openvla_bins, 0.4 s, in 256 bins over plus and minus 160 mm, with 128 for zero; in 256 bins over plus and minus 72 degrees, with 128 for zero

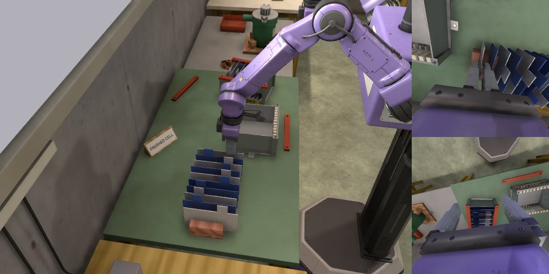R 383 -378 1395, 2 75 66, -21 65 -73, 94. L 82 38 1211, 2 74 67, -17 66 -73, 14. Base. Camera 944, -2 -75 -66

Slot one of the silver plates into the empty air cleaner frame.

128 128 128 128 128 128 255 128 126 126 128 128 128 0 128 128 128
